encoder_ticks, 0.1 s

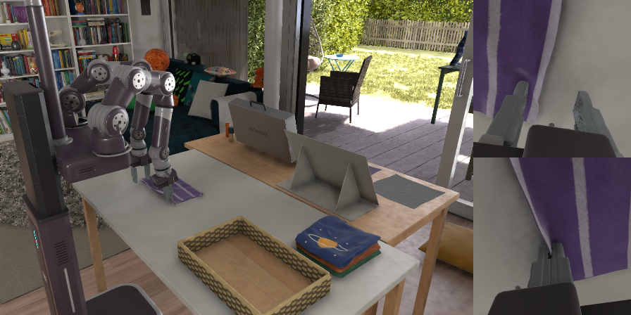R joints -19 42 49 104 0 -25 -72, 312 -105 818, 16 5 -99, 99 -1 16, 3. L joints -20 49 30 116 -1 -14 -70, 287 107 836, -3 1 -100, -100 0 3, 52. Torso joints 807. Base. Camera -389 -1432 1602, 58 72 -38, 78 -63 0
1836,2527,2609,3231,2053,1760,1234,3,1823,2609,2385,3370,2041,1892,1256,52,807,0,0,2048

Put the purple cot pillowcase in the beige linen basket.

1837,2527,2609,3231,2053,1761,1234,0,1814,2589,2389,3385,2072,1873,1234,52,807,0,0,2048
